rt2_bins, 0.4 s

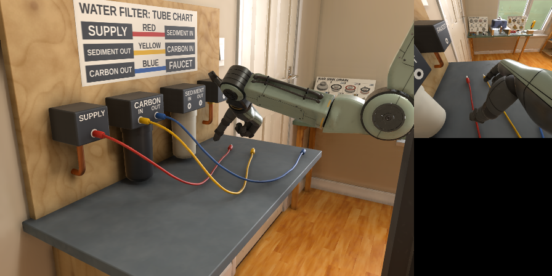R 128 -557 960, 1 -56 -83, -100 6 -5, 62, tips 19 0 148, 20 112 150, 8 52 89, -13 49 80. Base. Camera 853 164 1251, -63 -73 -29, -76 65 0

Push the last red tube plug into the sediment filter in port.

0 115 124 117 131 135 126 117 128 128 128 128 128 128 128 128 128 128 128 128 128 128 128
